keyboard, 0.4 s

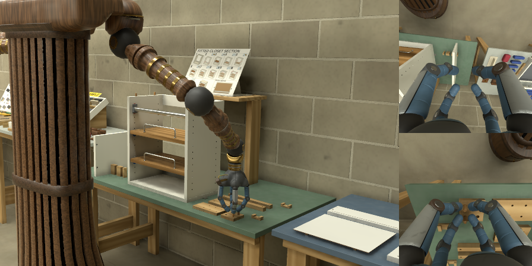R 165 672 1984, -1 100 0, -2 0 100, 26, tips 0 -23 179, 22 0 179, 0 23 179, -23 0 179. L -743 108 2667, 12 98 16, -98 14 -13, 50, tips 0 35 178, 35 0 179, 0 -35 178, -35 0 178. Base. Camera 726, 0 16 99, 100 -2 0

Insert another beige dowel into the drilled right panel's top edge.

R> f12
